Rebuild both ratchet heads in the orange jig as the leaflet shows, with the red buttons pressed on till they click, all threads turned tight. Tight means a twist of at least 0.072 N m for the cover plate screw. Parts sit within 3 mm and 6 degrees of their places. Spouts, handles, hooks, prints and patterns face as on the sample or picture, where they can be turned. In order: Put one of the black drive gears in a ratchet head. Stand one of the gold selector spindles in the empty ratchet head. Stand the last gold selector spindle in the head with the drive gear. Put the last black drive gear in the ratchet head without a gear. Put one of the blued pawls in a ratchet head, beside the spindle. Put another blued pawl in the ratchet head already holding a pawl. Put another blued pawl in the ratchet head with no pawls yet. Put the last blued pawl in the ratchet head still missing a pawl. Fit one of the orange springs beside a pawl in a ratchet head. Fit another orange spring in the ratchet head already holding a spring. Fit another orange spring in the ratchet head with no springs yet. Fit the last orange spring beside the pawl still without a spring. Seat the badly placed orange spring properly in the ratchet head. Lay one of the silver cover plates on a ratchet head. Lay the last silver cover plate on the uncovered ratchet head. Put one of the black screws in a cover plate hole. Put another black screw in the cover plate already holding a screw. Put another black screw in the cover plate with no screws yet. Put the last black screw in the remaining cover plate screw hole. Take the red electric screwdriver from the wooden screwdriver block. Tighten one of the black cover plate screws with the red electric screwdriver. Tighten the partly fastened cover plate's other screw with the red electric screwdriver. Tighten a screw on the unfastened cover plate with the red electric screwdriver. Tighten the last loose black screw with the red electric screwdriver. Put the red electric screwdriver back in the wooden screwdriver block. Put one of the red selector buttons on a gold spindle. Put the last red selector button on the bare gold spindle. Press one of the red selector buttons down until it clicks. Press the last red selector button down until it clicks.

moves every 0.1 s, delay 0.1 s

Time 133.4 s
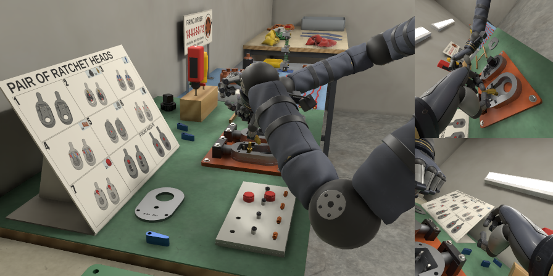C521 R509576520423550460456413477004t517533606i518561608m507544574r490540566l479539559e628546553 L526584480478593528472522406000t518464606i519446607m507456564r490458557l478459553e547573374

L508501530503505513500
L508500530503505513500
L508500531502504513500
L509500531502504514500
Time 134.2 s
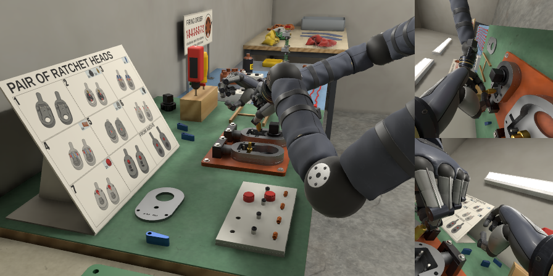C521 R509576520423550460456413477004t517533606i518561608m507544574r490540566l479539559e628546553 L532584507449576539453513413000t518464606i519446607m507456564r490458557l478459553e549572392

L502505509
L501508503501500501500
L501509500
L500509499
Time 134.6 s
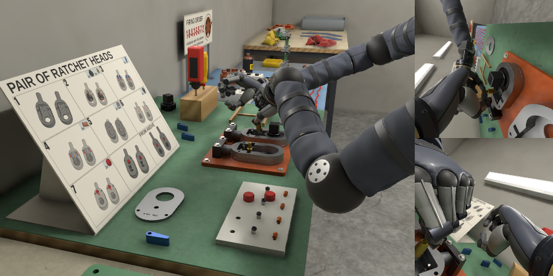C521 R509576520423550460456413477004t517533606i518561608m507544574r490540566l479539559e628546553 L532587509447575540453513413000t518464606i519446607m507456564r490458557l478459553e551573393

L500508500
L500507500
L500505499
hold
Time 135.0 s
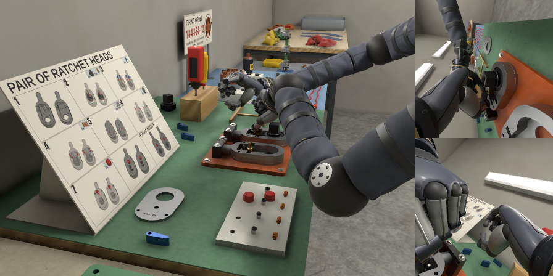C521 R509576520423550460456413477004t517533606i518561608m507544574r490540566l479539559e628546553 L532590509447575540453513413000t518464606i519446607m507456564r490458557l478459553e551574393

hold
L501500500
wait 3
L499500500499500501500
hold
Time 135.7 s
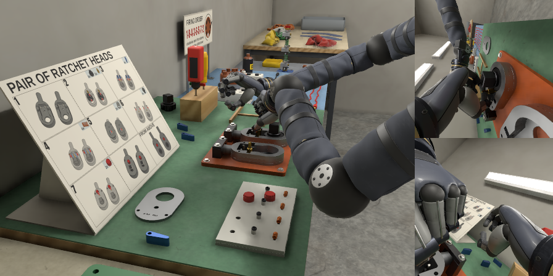C521 R509576520423550460456413477004t517533606i518561608m507544574r490540566l479539559e628546553 L532590509447575540453512413000t518464606i519446607m507456564r490458557l478459553e551574393

L499500500499500502500
L499500500
L499501500499500501500
hold
